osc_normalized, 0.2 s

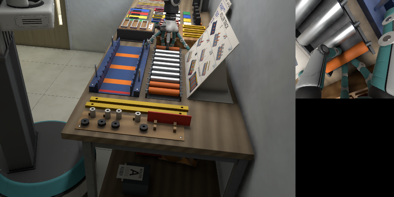R 738 47 828, -7 -20 -98, 36 91 -21, 37, tips 0 -27 147, 113 -36 129, 16 21 146, -16 21 146, -112 -36 130. Base. Camera 221 -1242 1425, 26 78 -56, 96 -27 6

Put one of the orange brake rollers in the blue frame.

[0.002, -0.005, -0.002, 0.000, 0.000, 0.000, 0.54, 0.000, 0.006, 0.000, 0.000, 0.000, 0.000, -0.006, -0.004, -0.002, 0.006, -0.004, -0.002, 0.000, 0.000, 0.000, 0.000, 0.000, 0.000]
